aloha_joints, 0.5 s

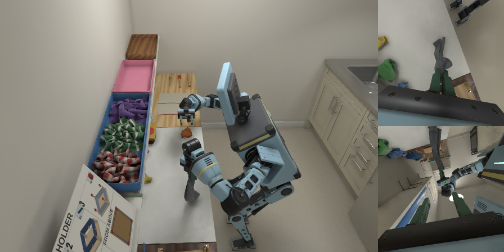R joints 82 59 -39 119 146 -46 121, 450 -125 291, 1 100 0, -100 1 1, 54. L joints 142 58 -81 112 110 -109 -71, 443 287 258, -1 0 -100, -77 64 1, 6. Torso joints 315. Base. Camera 518 1239 1348, -5 -78 -62, -100 5 2
[2.471, 1.007, -1.410, 1.955, 1.920, -1.902, -1.238, 0.06, 1.430, 1.031, -0.676, 2.071, 2.552, -0.799, 2.118, 0.49, 0.315, 0.000, 0.000, 0.000]

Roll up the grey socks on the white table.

[2.564, 0.839, -1.426, 1.855, 2.001, -1.916, -0.975, 0.06, 1.465, 1.012, -0.698, 2.080, 2.527, -0.774, 2.154, 0.49, 0.315, 0.000, 0.000, 0.000]
